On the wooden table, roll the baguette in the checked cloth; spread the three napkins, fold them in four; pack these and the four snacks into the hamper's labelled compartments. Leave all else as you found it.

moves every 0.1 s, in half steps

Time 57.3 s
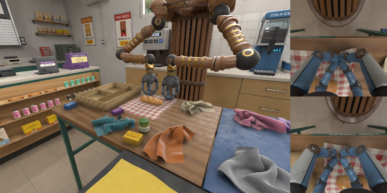C521 R507596510500600500520500402015t500481674i515500672m500515672r485500672e440518588 L545596484500600500598500520007t500515673i511500671m500488671r490501670e632520426

Rm500489494r511500494 Lt500497499
Rt500491506i513500508m500513508r487500508 Lt500496499i494500497m500507497r505499498
Rt500492507i512501509m500511509r488501509 Li493500496r506499497
Rt500495505 Lt500495498m500508496
Rt500502499i497500499m500497499r503500499 Lr506499497
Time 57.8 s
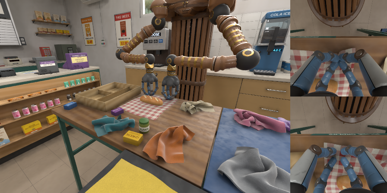C521 R507596510500600500520500402025t500477678i522500678m500522678r478500678e440518588 L545596484500600500598500520006t500514674i510500672m500489672r490501671e632520426

Rt500500501i501500501m500501501r499500501 Lt500497498i494500497m500506497r505499498
Rt500503499i495500498m500494498r506500498 Lt500498499i496500498m500504498r503499499
Rt500507497i490500495m500489495r510500495 Lt500499500i498500499m500502499r501499500
Rt500509496i487500493m500487493r513500493 Lt500500501i500500501m500501501r500499501
Rt500510495i486500492m500486492r514500492 Lt500495498i494500497m500507497r506499497
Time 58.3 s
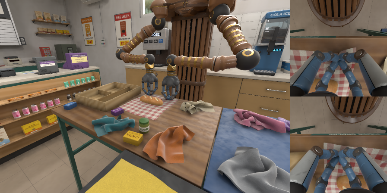C521 R507596510500600500520500402006t500486675i511500673m500511673r489499673e440518588 L545596484500600500598500520008t500515675i511500673m500488674r489501673e632520426

Rt500495504i508500505m500508505r492500505 Lt500493497i490500495m500510495r509499495
Rt500495502i505501503m500505503r495501503 Lt500493496m500511493r510499494
Rt500502499i496501498m500496498r504501498 Li490500495m500511494
Rt500501502i501500503m500501503r499500503 Lt500493496i490500494
Rt500501500i500500501m500499500r501500500
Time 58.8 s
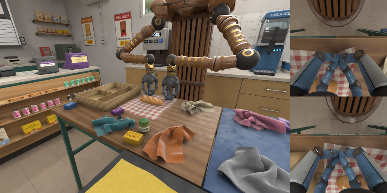C521 R507596510500600500520500402010t500484677i514500677m500514677r486500677e440518588 L545596484500600500598500520005t500513674i510500673m500489673r491501672e632520426

Rt500505498i493500496m500492496r507500496 Lr509499495
Rt500499501i501500501m500501501r499500501
Rt500502500i497500499m500497499r503500499
Rt500497502i505500503m500504503r495500503
Rt500502501i499500502m500499502r500500502 Lm500511493
hold
Rt500503501i497500501m500497501r503500501
Rt500504501i496500501m500496501r504500501
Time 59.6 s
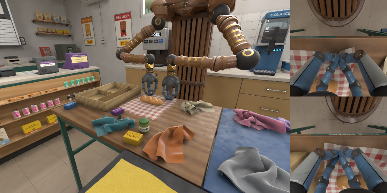C521 R507596510500600500520500402006t500487678i513500679m500513679r486500679e440518588 L545596484500600500598500520005t500513675i510500673m500489674r491501673e632520426

Rt500504500i495500500m500495500r505500500
Rt500505500i494500500m500494500r506500500
Rt500506500i492500501m500492501r508500501
Rt500507499i492500500m500492500r508500500
Rt500510499i491500498m500492498r510501498
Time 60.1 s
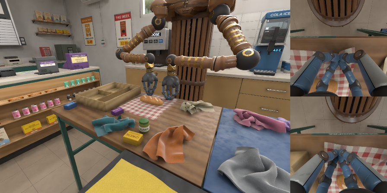C521 R507594510500600499520499402003t500488682i510499683m500511684r489499683e440518588 L545596484500600500598500520005t500513675i510500673m500489674r491501673e632520426

Rt500513495i486501494m500485493r515501494
Rt500518489i476501488m500475487r524501488
Rt500524484i466500481m500466480r533500481
Rm500466480r533500481
hold
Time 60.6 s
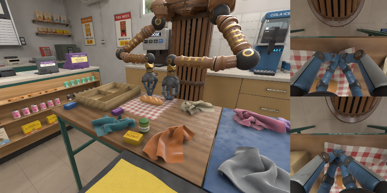C521 R508595510500600500520500402000t500489683i509499683m500509683r491499683e440518588 L545596484500600500598500520005t500513675i510500673m500489674r491501673e632520426

hold
hold
R501498503
R501488503
R501488503
Rt500524485
